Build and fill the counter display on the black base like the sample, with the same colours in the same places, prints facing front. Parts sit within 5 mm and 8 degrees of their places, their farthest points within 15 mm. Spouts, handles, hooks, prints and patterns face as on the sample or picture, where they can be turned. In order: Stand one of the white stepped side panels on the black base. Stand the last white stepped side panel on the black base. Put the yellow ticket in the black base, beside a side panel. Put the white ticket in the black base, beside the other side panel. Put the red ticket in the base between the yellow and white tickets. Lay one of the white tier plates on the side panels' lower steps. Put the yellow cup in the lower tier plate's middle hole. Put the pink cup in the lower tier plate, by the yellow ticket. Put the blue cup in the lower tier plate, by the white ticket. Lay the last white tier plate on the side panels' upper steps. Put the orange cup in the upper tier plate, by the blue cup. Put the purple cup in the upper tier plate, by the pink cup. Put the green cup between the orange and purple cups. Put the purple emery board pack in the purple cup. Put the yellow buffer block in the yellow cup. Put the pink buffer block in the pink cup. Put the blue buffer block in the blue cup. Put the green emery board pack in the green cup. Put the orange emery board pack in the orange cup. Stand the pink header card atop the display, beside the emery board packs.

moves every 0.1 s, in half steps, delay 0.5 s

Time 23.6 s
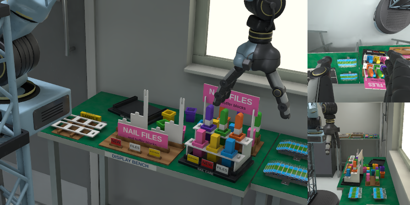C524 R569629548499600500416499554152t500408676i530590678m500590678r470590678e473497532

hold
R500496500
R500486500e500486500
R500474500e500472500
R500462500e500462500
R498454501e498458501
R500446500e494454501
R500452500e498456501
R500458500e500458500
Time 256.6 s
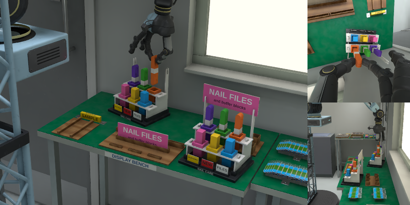C524 R504643683488599510427484567013t500480676i530594676m500517678r470594676e505496591

R500516500501500502500
R500520500
R500522500
R499526498
R499532498
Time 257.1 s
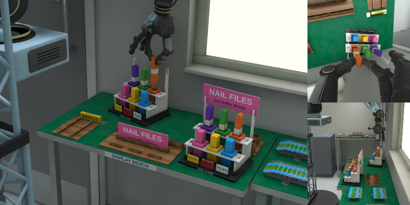C524 R504644683488599511427484567013t500480676i530594676m500517678r470594676e506497591

R500540500
R500544500
R499536498
R499524498
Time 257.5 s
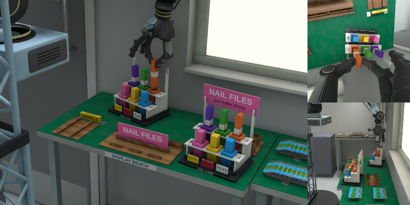C524 R504648683487598511427483567013t500480676i530594676m500517678r470594676e507500592

R500512500
hold
R500500500
hold
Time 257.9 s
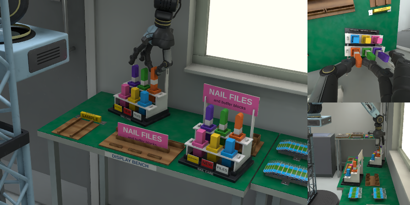C524 R504657683487599511427483567013t500480676i530594676m500517678r470594676e509505596

Rt500506498m500492497
R500502500t500502499m500497499
Rt500499500m500501500
hold
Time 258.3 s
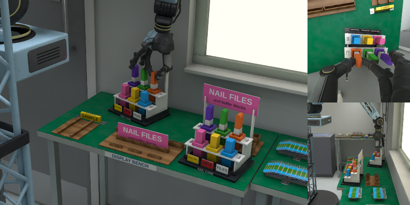C524 R504659683487599511427483567013t500480675i530594676m500517678r470594676e509506596

R500502500t500499500
Rt500498500m500501500
Rt500496500m500503500
Rt500496500m500504500
R500498500i500506497r500506497
R500492500t500499500i500516491r500518491
R500482500i500517491r500520489
R500472500i500516490r500519488
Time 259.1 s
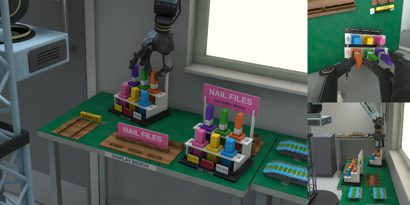C524 R504659683487599511427483567017t500478676i530594676m500519678r470594676e509506596

R500466500i500514490r500513490
R500472500i500513490r500510492
R500482500
R499492498r500504497
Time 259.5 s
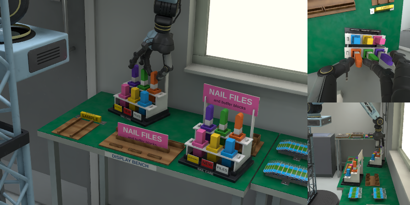C524 R504658683487599511427483567024t500475676i530603672m500522678r470605671e508505596

Ri500502498
hold
hold
Rt500496502i500499501m500504501r500499500
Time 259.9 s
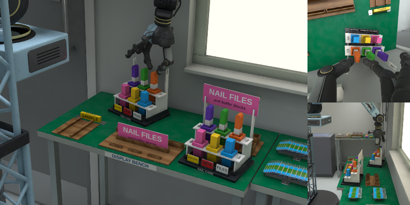C524 R504652683487599511427483567024t500475676i530621660m500522678r470622659e507501594

Rt500481506i500491507m500520505r500492506
Rt500456506i500479515m500538505r500483512
Rt500440500i500471518m500555501r500476514
Rt500448495i500475514m500550495
Rt500466493i500484508m500533494r500491504
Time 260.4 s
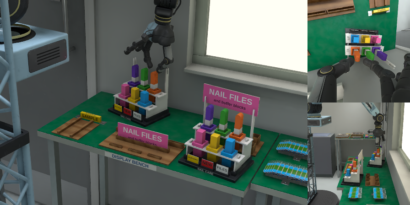C524 R504652683487599511427483567024t500475676i530624657m500523678r470623659e507501594

Rt500485495r500494502
hold
hold
R500494500500502500500t500502499i500496500m500497500r500495500
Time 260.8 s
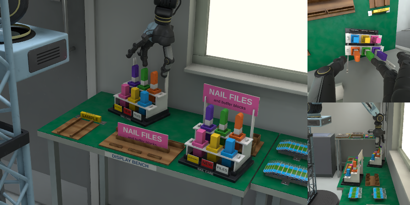C524 R504652683487599511427483567114t500430682i530602673m500567684r470600675e507501594

R500488500498506501500t500506499i500492500m500493500r500492500
R498478495498510501500t500509499i500490500m500490500r500490500
R497470488498514501500t500510499i500490500m500490500r500490500e491474484
R496466476496518502500t500509500i500490500m500490500r500490500
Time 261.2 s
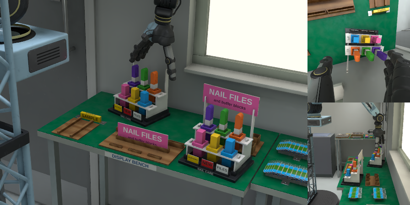C524 R504652683487599511427483567152t500409677i530591678m500590678r470592678e507501594

R492468464495522504500t500508500i500489500m500490500r500490500
R492474458497524503500t500507500i500489500m500490500r500489500
R491482451496522502500t500506500i500489500m500490500r500489500
R490490450495522504500t500507500i500489500m500489500r500489500
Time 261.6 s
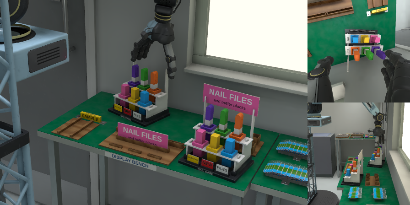C524 R504648682487599511431483571142t500416676i530581678m500581679r470582678e505497592

R492496449495524504500t500507500i500488500m500489500r500489500
R491504447495524504500t500508500i500488500m500489500r500489500
R491508447495524504500t500509500i500488500m500489500r500489500
R491514447495524504500t500509500i500488500m500489500r500489500
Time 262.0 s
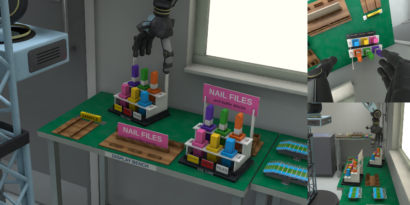C524 R502642674487599511444484581120t500425676i530568678m500569679r470569678e502489587

R495516450497522503500t500510500i500488500m500489500r500488500
R494520448497522503500t500510500i500488500m500489500r500488500
R494522448496524506500t500511500i500488500m500488500r500488500
R495524450496524506500t500510500i500488500m500488500r500488500
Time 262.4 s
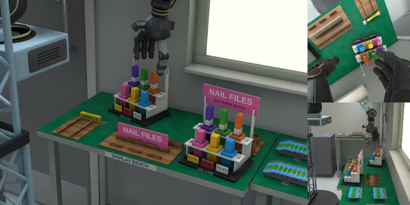C524 R500642661486599510462486592097t500434677i530553678m500554679r470554678e499484583

R495526450497524503500t500510500i500488500m500488500r500488500
R496526452497524503500t500510500i500488500m500488500r500488500
R494526452498524505500t500511500i500489500m500488500r500488500
R496528453498524505500t500512500i500489500m500488500r500488500
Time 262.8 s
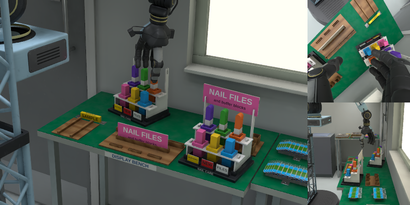C524 R499646652485598510477487596077t500443677i530541678m500543679r470542678e499482579

R494528452498522505500t500513499i500494499m500494499r500494499
R493530455500522504500t500513499i500495499m500494499r500494499
R493532455500524504500t500513500i500498500r500497500
R495534456498524505500t500513499m500497500
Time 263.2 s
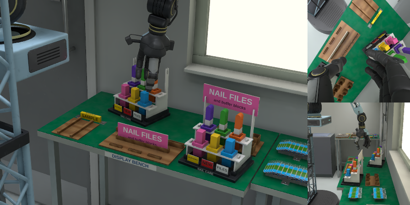C524 R497651641484598511496488599051t500454677i530526678m500529679r470528679e500482577

R495534460498524505500t500501499m500499500
R494538463500524504500t500503498i500497499m500497499r500497499
R496540467500522504500t500502500i500499500m500499500r500499500
R497542473500522504500
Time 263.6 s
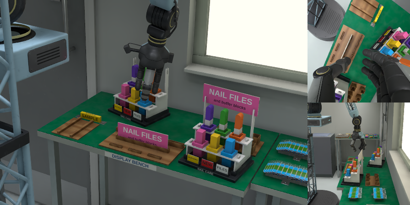C524 R496659630482597514516489598026t500470676i530518678m500519678r470518678e503485574

R497542479500522504500t500503501r500501500
R498536486499518503500t500504500i500501500
R499530492501512502500t500501500i500499500r500500499
R498522496501508502500t500503498i500498499m500498499r500498499
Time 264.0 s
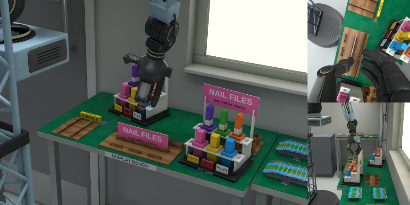C524 R495666623481597516532490594019t500475675i530517678m500517677r470516678e507490571

R501512497500506500500t500502500i500501500m500500501r500501500
R502504499t500502500i500499500m500499500r500499500
Rt500504500i500498500m500498500r500498500
Rt500506498i500497499m500496498r500497499
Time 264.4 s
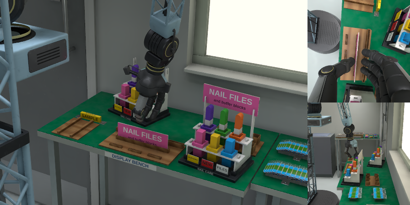C524 R494675619481596519546492588015t500479676i530517678m500517678r470517678e511497571

Rt500500501i500501500m500501500r500501501
Rt500498501
Ri500503501r500503501
R500502500
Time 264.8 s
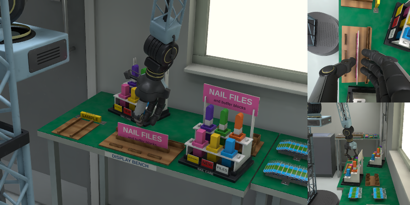C524 R494676618481596520549492587013t500481675i530516678m500517678r470516677e512499572

R498514501
R498530501
R500542500
R500546500t500501500i500498500m500499500r500498500
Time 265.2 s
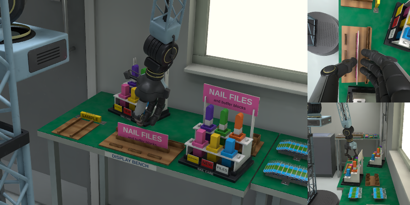C524 R494676618481596520549492587011t500482675i530516678m500516678r470516678e512499572

R497540499t500504500i500495500m500495500r500495500
R500530500r500495500
R500516500t500504500i500495500m500495500r500495500
R500506500t500504500i500495500m500495500r500495500
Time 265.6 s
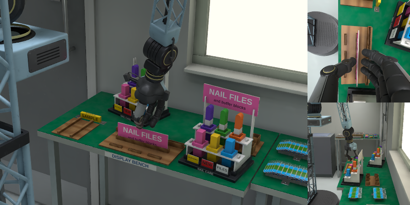C524 R494681619481596520549492587012t500481676i530517678m500517678r470517678e514504574

Rt500504500i500495500m500495500r500495500
Rt500504500i500495500m500495500r500495500
Rt500501499i500499499m500500499r500499499
Rt500504498i500499499m500499499r500499499
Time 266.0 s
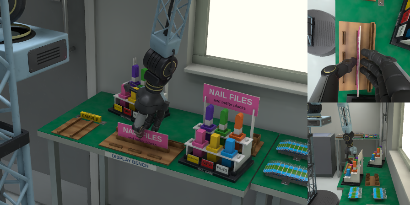C524 R494689618481596520549492587006t500484676i530513678m500513678r470513678e517510577

Rt500507496i500497498m500498498r500497498
hold
R500496500t500507497m500496498
R500484500m500497499
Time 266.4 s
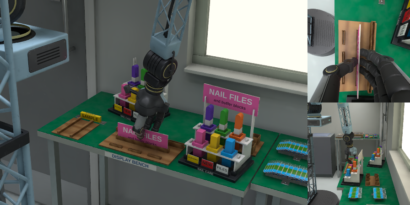C524 R494689618481596520549492587000t500486676i530509679m500509679r470509679e517510577

R498470501i500496498
R499450512500502500500
R501434526498506501500
R503426549498508501500
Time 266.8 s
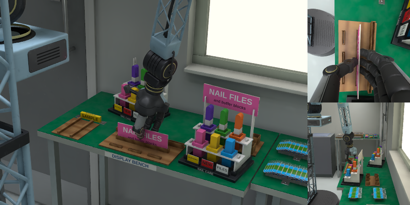C524 R494689618481596520549492587000t500487675i530509678m500509678r470509678e517510577

R503426569500508500500
R503430580501508502500
R503434584501510502500
R504434586500510500500
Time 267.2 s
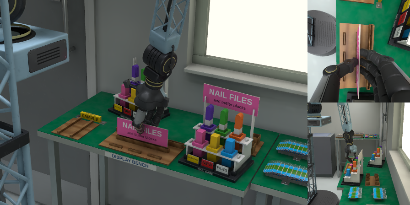C524 R494681620482596520550492586000t500487675i530509678m500509678r470509678e512501576

R505436588500510500500e465464525
R505436588501508502500
R508436586503508501500
R507438587502510499500
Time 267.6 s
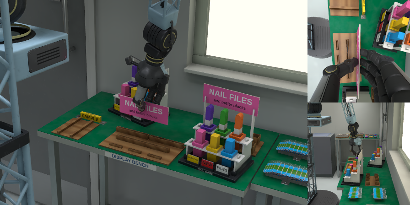C524 R495665635482596520555492583000t500487675i530509678m500509678r470509678e504489580

R503438589500510500500
R506440590500510500500
R509446593500510500500
R509454597502508499500
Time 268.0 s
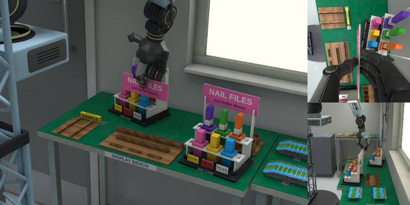C524 R497649656484596522561492579000t500487675i530509678m500509678r470509678e496481586

R507466598502504499500
R508486591
R509508577
R505520550
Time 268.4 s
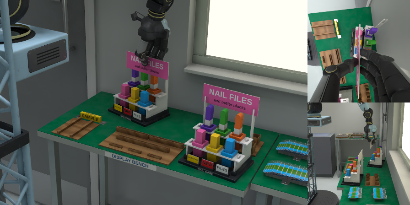C524 R498638673486596523567493574000t500487675i530509678m500509678r470509678e488476594

R501524522
hold
R501504497
R502500499
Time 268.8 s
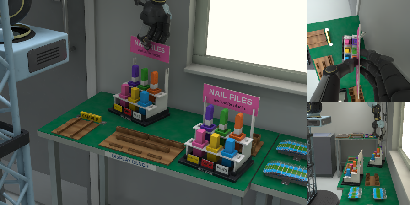C524 R500633695486596523569493572000t500487675i530509678m500509678r470509678e486480605

R500500500500502500500
hold
hold
R502508499501500497500
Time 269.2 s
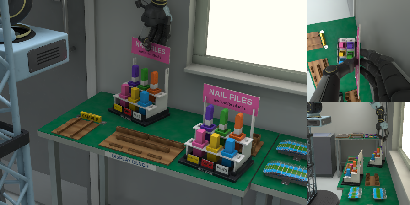C524 R500636698486596523569492572000t500487675i530509678m500509678r470509678e487483608

R504514498501502497500
R503518497501502497500
R501520497
R499520498
